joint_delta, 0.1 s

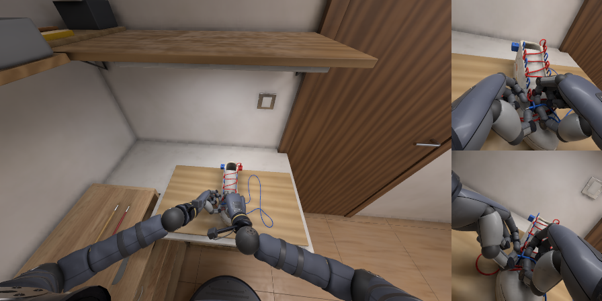R joints 19 24 -73 112 -33 -62 84, 436 31 941, 40 29 -87, 89 9 44, 0, tips 17 36 105, 20 53 108, 6 44 67, -10 41 59, -21 40 54. L joints 9 43 -51 115 8 -30 94, 430 48 939, 7 -77 -64, -99 -12 3, 5, tips 18 -32 106, 18 -62 108, 7 -43 73, -10 -42 63, -21 -39 58. Torso joints 846. Base. Camera 131 6 1560, 71 6 -70, 8 -100 0

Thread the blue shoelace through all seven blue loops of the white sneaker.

R500498500497499501501501t500502499i500497499m500500500r500500500l500500500 L499499500497499502500501t500500500i500500500m499500501r500500501l500500500 B500500500
